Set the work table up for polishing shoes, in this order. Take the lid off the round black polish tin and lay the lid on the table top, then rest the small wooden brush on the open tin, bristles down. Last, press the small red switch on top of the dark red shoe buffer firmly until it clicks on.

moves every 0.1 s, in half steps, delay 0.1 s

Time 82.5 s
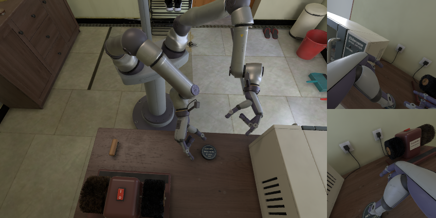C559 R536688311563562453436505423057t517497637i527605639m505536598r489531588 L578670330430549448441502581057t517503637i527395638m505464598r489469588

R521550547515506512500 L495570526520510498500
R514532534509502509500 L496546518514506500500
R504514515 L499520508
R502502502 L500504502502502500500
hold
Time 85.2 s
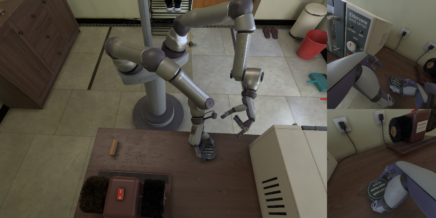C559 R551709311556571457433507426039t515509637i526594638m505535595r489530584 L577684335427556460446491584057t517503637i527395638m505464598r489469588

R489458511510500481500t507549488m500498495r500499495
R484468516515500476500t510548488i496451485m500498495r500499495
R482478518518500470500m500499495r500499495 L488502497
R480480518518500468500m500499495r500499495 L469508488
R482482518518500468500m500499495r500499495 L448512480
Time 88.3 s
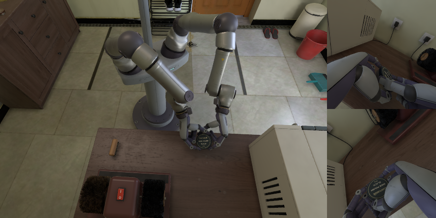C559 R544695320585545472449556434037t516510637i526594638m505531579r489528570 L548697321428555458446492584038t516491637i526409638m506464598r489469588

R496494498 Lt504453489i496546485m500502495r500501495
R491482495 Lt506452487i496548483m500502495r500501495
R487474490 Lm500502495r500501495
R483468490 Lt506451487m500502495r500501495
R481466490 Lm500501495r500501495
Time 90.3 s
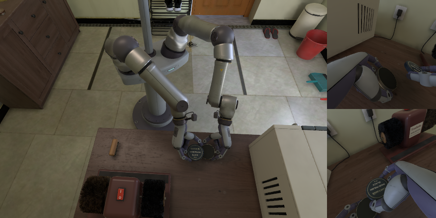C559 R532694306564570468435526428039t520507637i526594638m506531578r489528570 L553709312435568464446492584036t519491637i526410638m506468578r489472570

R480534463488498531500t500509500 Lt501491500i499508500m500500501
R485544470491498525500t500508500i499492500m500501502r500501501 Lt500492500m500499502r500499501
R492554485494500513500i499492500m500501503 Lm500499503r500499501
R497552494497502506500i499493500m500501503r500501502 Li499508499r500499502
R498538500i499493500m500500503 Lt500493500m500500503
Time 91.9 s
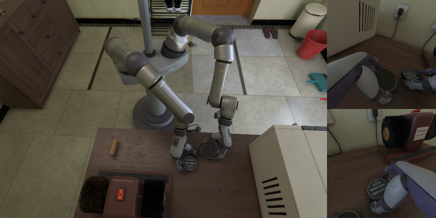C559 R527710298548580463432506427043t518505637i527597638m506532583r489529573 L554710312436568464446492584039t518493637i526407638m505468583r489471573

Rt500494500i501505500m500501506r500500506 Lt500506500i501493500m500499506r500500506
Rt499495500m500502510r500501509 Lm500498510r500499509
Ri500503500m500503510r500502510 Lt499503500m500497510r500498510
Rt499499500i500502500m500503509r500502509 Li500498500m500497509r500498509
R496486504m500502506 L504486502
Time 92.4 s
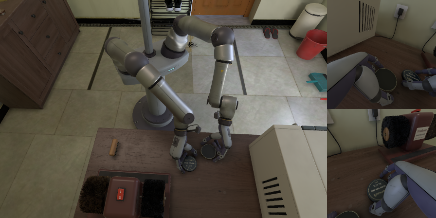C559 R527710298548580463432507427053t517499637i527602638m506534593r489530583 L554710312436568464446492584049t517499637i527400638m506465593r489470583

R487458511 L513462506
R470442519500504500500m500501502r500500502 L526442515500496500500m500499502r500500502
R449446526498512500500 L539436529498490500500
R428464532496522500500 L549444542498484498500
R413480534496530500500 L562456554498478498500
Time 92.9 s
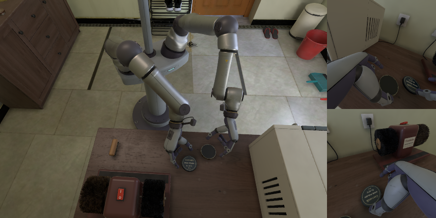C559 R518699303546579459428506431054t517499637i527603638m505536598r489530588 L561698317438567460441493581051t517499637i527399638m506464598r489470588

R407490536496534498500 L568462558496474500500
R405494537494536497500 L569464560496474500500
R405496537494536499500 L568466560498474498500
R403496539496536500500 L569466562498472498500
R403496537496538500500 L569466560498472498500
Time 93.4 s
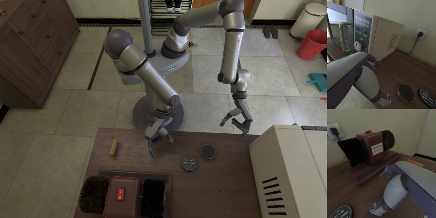C559 R492696313532576443410505456054t517499637i527603638m505537598r489530588 L580687332450566444423497564051t516499637i527399638m505463598r489470588

R405496535496536500500 L570466558498474498500
R405498535496536498500 L570466558496474498500
R405496535496538498500 L568466560496472498500
R405496535496538500500 L560470553498474498500
R405496537494536499500 L549474542498480500500
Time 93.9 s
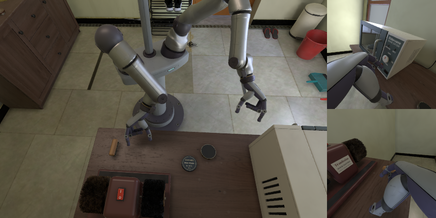C559 R466695322513573433401507488054t517499637i527603638m505537598r489530588 L599678348468565431409500542051t516499637i527399638m506463598r489470588

R405496535494536499500 L533484526500488500500
R406496533496536498500 L515494512500494500500
R414498530496532498500 L502500502
R431496526496526500500
R456498517498518500500
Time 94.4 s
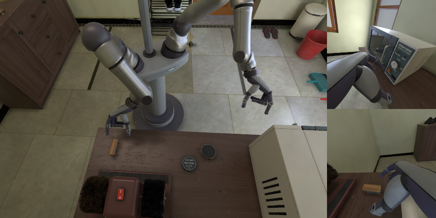C559 R441694331493569428402509518054t517499637i527603638m506537598r489530588 L605675353473564428406500535051t516499637i527399638m505463598r489470588

hold
R498500500
hold
hold
R498518480500502500500t500506500i500495500
R497536457500504500500t500512500i499490500
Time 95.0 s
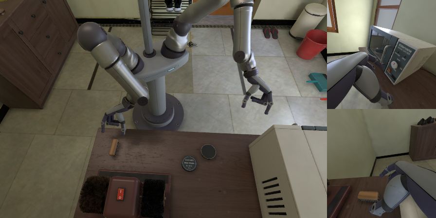C559 R436693332489569429403509524054t517499637i527603638m505537598r489530588 L605675353473564428406500535051t517499637i527399638m506463598r489470588

R497544453t500512500i499489500
R499542458502502500500t500512500i499489500
R498536470t499500500i500500499
R498530484t500504500i500496500m500499498r500500498
R499516494t500501500m500500501r500501500
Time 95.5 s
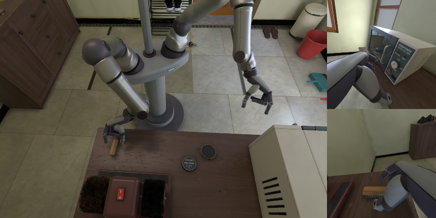C559 R436704322487570430404509526034t517513637i526590638m506537598r489530588 L605675353473564428406500535051t517499637i527399638m505463598r489470588

Rt500504500i499495500m500500501
R500500500t500503500i500496500r500500501
Rt500502500m500500499
Rt500504500i499494500m500498496r500498496
Ri500497500m500501500r500500501
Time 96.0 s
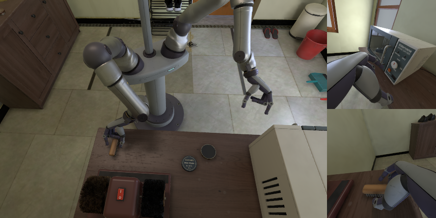C559 R436706321487570429404509526028t516516637i526585638m506536598r489531588 L605675353473564428406500535051t517499637i527399638m506463598r489470588

Rt500508500i499492500m500500501r500500501
Rt500511500i499489500m500501502r500501502
Rt500511500i499488500
Rt500511500i499488500
Rt500510500i499494500
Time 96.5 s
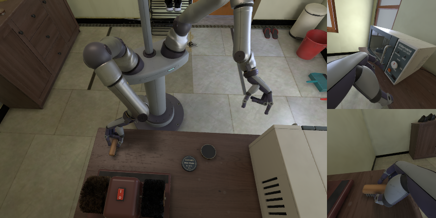C559 R436706321487570429404509526009t517528637i524571638m506536598r489531588 L605675353473564428406500535051t517499637i527399638m506463598r489470588

Rt500501499i500497499
Rt501506498i499491497m500499497r500499497
Rt501512496i499485494m500498495r500498495
Rt502515496i499484494m500498495
R500494500t502517495i499483494m500498495r500499495
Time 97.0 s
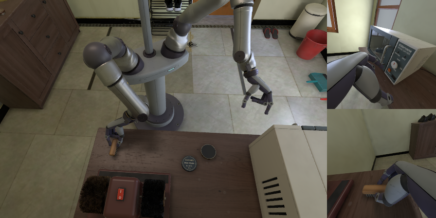C559 R436706321487570429404509526005t516530637i524568638m506535595r489529585 L605675353473564428406500535051t516499637i527399638m506463598r489470588

R500468500i499484495m500498495r500499495
R506442501498498500500m500498495r500499495
R528434499498494500500t504516496m500498495r500499495
R555444498500492500500m500499495r500499495
R583464496500490500500m500499495r500499495
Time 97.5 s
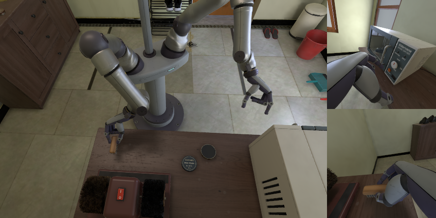C559 R440694321489569429403509523003t515531636i524568638m506532588r489528577 L605675353473564428406500535051t516499637i527399638m506463598r489470588

R599486493500486500500m500499495r500500495
R603500496500486500500m500499495r500500496
R607500496500486500500
R605500494500484500500
R605500494498484500500t505515496i499483494m500501498r500500499
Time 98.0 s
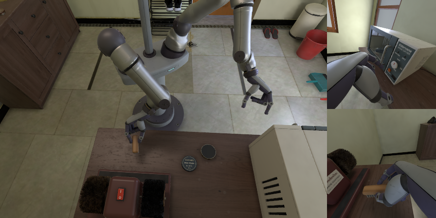C559 R468691320498569428401509512003t515531636i524568638m505531581r489527571 L605675353473564428406500535051t517499637i527399638m506463598r489470588

R603500496498486498500
R607500494500484498500
R605500494500484500500
R605498494500484500500
R603498494500486500500
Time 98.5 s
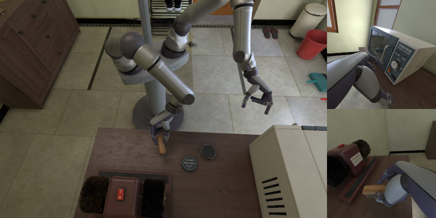C559 R497691318508569428400509498003t516530636i524568638m505532579r489527571 L605675353473564428406500535051t516499637i527399638m505463598r489470588

R607500494500486500500
R607500494498484498500
R605498494498484498500
R605500494500484500500
R605500494500484500500
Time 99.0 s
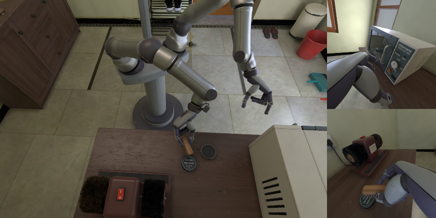C559 R526690317517569430402509485003t516530636i524568638m506532579r489527571 L605675353473564428406500535051t516499637i527399638m505463598r489470588

R603500494498484498500
R595504495498486498500
R569524496498490500500
R535540496498494500500
R512530497
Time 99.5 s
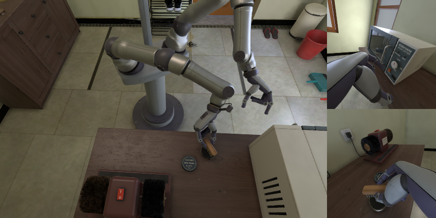C559 R550694316525569432404509474003t516530636i524568638m506532579r489527571 L605675353473564428406500535051t516499637i527399638m505463598r489470588

hold
R500500500
hold
R500502498
R498512496502500498500
R499524494
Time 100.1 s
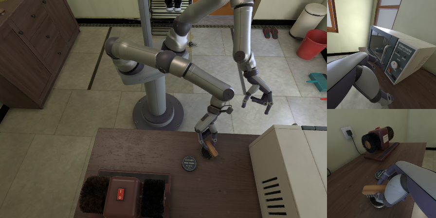C559 R551696315526569432404509473003t516530636i524568638m505532579r489527571 L605675353473564428406500535051t517499637i527399638m505463598r489470588

R498524496
R502516498
R500508500
hold
hold
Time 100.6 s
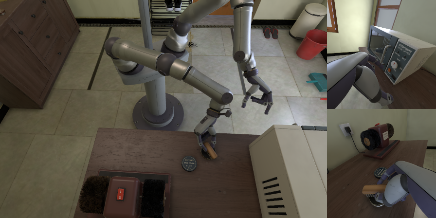C559 R551701315526569433404510473003t516530636i524568638m505532579r489527571 L605675353473564428406500535051t517499637i527399638m506463598r489470588

Rt503512497i499487495
Rt501504500i500495499
Rt500499500i500501500
Rt500499500i500501500
Rt500498500i500502500
Rt500498500i500502500
Rt500495500i501507500m500500503r500500503
Rt500491500i501511500m500502510r500501510
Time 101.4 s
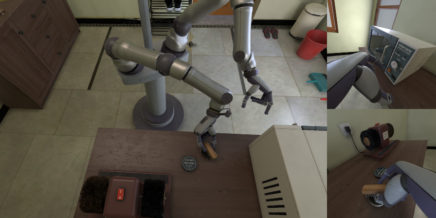C559 R551701315526569433404510473008t516527637i524571639m506532579r489527571 L605675353473564428406500535051t517499637i527399638m506463598r489470588

Rt500494500m500502513r500501511
Rm500502513r500502510
Ri500501500m500503509r500502508
Rm500503506r500502506
R500496502m500502504
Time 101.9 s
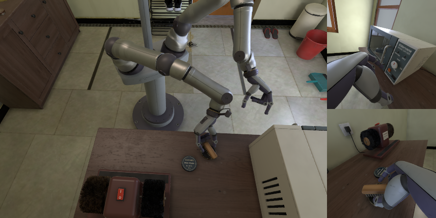C559 R551701315526569433404510473021t516520637i525582639m506534594r489529584 L605675353473564428406500535051t516499637i527399638m506463598r489470588

R497472510r500501502
R490444515
R469432506500496500500
R444434494500494500500
R424446475502492498500
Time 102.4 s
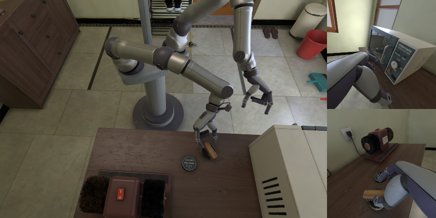C559 R548691317527569433405510472022t516520637i525581639m505536598r489531588 L605675353473564428406500535051t516499637i527399638m505463598r489470588

R416456464502490498500
R410462459500488498500
R412462460500488498500
R410460457500490498500
R410460457500490498500
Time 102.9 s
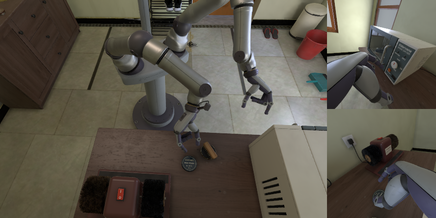C559 R525679308535569436408512462022t516520637i525581639m506536598r489531588 L605675353473564428406500535051t517499637i527399638m505463598r489470588

R412462458502488498500
R412462460502488498500
R408460457500488498500
R410460457500488498500
R412462460500490498500
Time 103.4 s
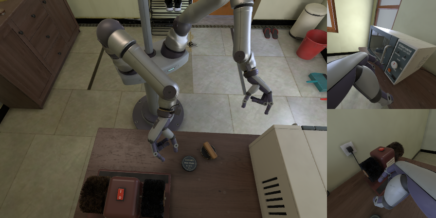C559 R501668296543568441413514452022t516520637i525581639m505536598r489531588 L605675353473564428406500535051t516499637i527399638m505463598r489470588

R410462457500490496500
R410460457500488496500
R410460457500488498500
R412462458500488498500
R416464460500488498500
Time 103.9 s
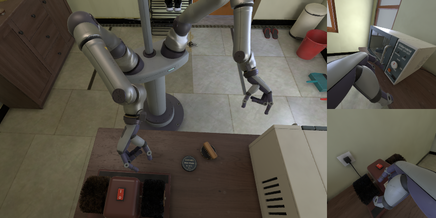C559 R477657285551567447419516443022t516520637i525581639m505536598r489531588 L605675353473564428406500535051t517499637i527399638m506463598r489470588

R428468465500490498500
R443474473498494498500
R470486484498496498500
R491496495500498500500
R500500500
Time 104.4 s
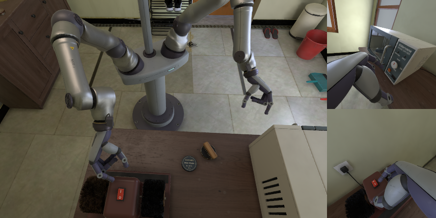C559 R460650277556566451424517437022t516520637i525581639m505536598r489531588 L605675353473564428406500535051t516499637i527399638m506463598r489470588

hold
hold
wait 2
R502502500
hold
hold
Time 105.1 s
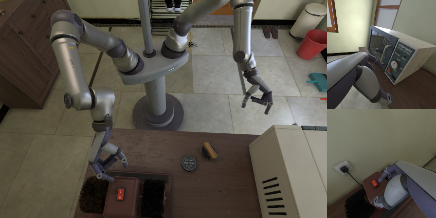C559 R460650277556566451424517437022t516520637i525581639m506536598r489531588 L605675353473564428406500535051t516499637i527399638m505463598r489470588

hold
R514512484
R530524467
R530532467
R521532476
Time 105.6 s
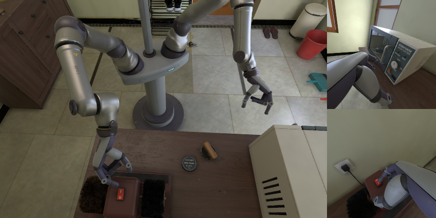C559 R465653273556567451424517437022t516520637i525581639m506536598r489531588 L605675353473564428406500535051t517499637i527399638m505463598r489470588

R510530487
R504524498
R500520504
R499522506
R501526506
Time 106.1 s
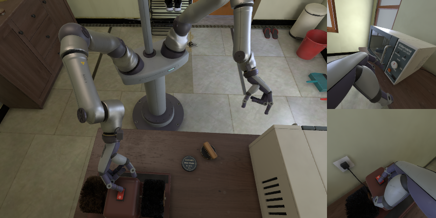C559 R466659271556566450424517437021t516520637i525580638m505536598r489531588 L605675353473564428406500535051t517499637i527399638m505463598r489470588

R501528506i500502500
R501530506
Ri500502500
hold
hold
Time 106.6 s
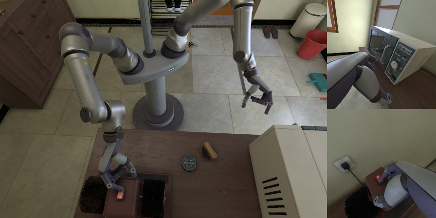C559 R466660271556565448424515436021t516520637i525580638m506536598r489531588 L605675353473564428406500535051t516499637i527399638m505463598r489470588

hold
Ri500503501
hold
R502522504t501497500i501507501
R502502502t500492500i501514500
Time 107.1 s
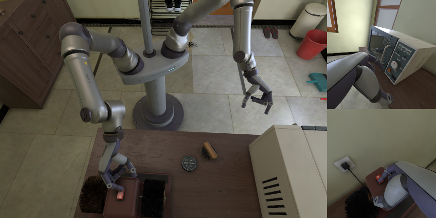C559 R466660271556565449424515436022t516520637i525580638m505536598r489531588 L605675353473564428406500535051t516499637i527399638m506463598r489470588

R498474502t500486500i502521500
R487446509t500486500i502526499
R477434524i501510500
R460450546i500499500
R448466562t500498500
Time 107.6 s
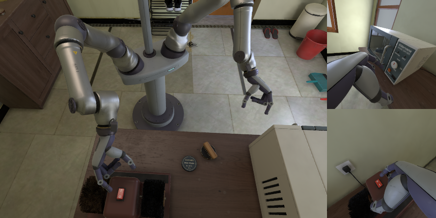C559 R463649275556566450424517437049t516505637i527604638m506536598r489531588 L605675353473564428406500535051t516499637i527399638m505463598r489470588

R442474570
R444478568
R453482555i500499500
R467486540
R483494522
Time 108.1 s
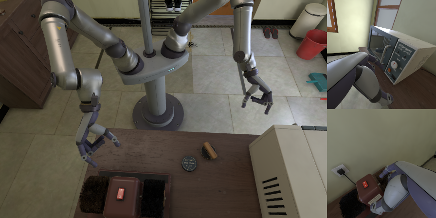C559 R449642291556566450424517437048t516503637i527599638m506536598r489531588 L605675353473564428406500535051t516499637i527399638m506463598r489470588

hold
R500500500
hold
hold
hold
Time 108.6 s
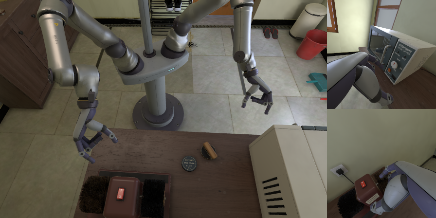C559 R447642293556566451424517437048t516503637i527599638m505536598r489531588 L605675353473564428406500535051t516499637i527399638m505463598r489470588

hold
hold
hold
hold
hold
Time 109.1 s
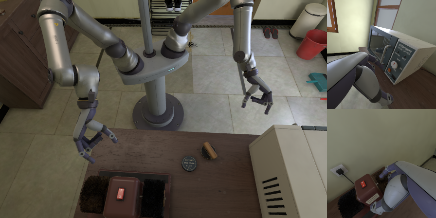C559 R447642293556566451424517437048t516503637i527599638m506536598r489531588 L605675353473564428406500535051t517499637i527399638m506463598r489470588

hold
hold
hold
hold
hold
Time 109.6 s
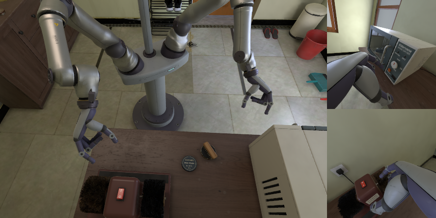C559 R447642293556566451424517437048t516503637i527599638m505536598r489531588 L605675353473564428406500535051t517499637i527399638m505463598r489470588

hold
hold
hold
hold
hold
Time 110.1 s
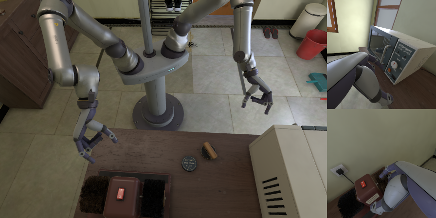C559 R447642293556566451424517437048t516503637i527599638m505536598r489531588 L605675353473564428406500535051t517499637i527399638m505463598r489470588

hold
hold
hold
hold
hold
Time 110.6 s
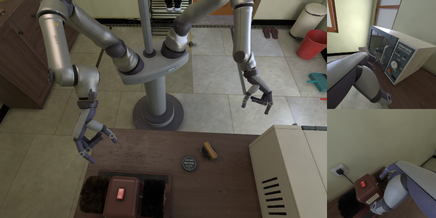C559 R447642293556566451424517437048t516503637i527599638m505536598r489531588 L605675353473564428406500535051t517499637i527399638m506463598r489470588

hold
hold
hold
hold
hold
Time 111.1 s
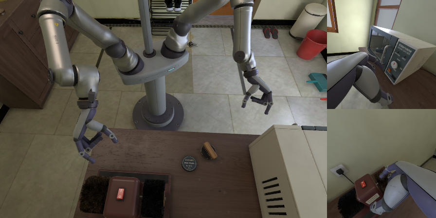C559 R447642293556566451424517437048t516503637i527599638m506536598r489531588 L605675353473564428406500535051t516499637i527399638m505463598r489470588

hold
hold
hold
hold
hold
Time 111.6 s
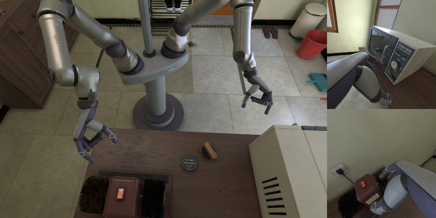C559 R447642293556566451424517437048t516503637i527599638m506536598r489531588 L605675353473564428406500535051t516499637i527399638m505463598r489470588

hold
hold
hold
hold
hold
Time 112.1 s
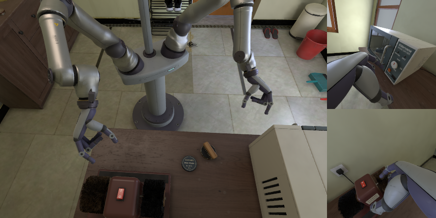C559 R447642293556566451424517437048t516503637i527599638m506536598r489531588 L605675353473564428406500535051t517499637i527399638m505463598r489470588

hold
hold
hold
hold
hold
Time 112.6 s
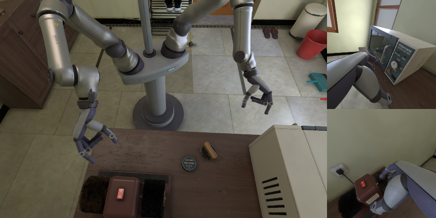C559 R447642293556566451424517437048t516503637i527599638m506536598r489531588 L605675353473564428406500535051t517499637i527399638m506463598r489470588

done
